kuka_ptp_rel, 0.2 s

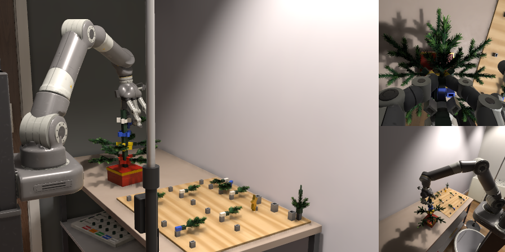R joints -46 33 0 79 -30 77 104, 533 431 1039, 13 -6 -99, 22 -97 8, 5, tips 0 -16 175, 30 94 176, 0 13 178, -30 95 176. Torso joints 738. Base. Camera -204 -1408 1436, 48 85 -21, 87 -49 1

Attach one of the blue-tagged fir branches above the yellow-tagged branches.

PTP_REL {A1 -0.14, A2 -0.17, A3 0.00, A4 0.80, A5 0.19, A6 -1.34, A7 0.83}
GRIP(0.0)
